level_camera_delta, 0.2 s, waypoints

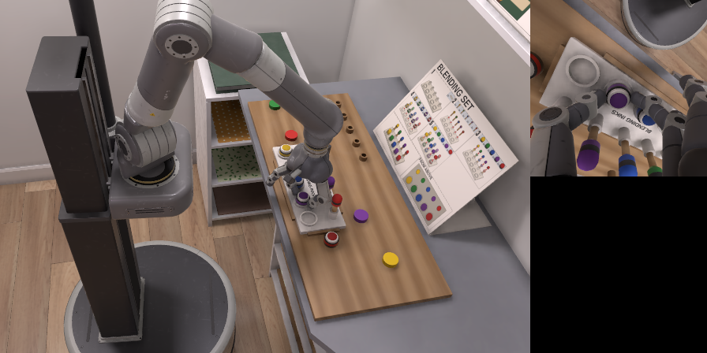R 175 1041 910, -3 100 3, -71 -4 70, 34, tips 0 -30 175, 30 95 177, 0 27 178, -30 94 176. Base. Camera 1098, 5 73 68, 100 -7 0

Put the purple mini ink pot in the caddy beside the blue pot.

R500499500500500500508t500495500i500502499m500505500r500502499 B500500500
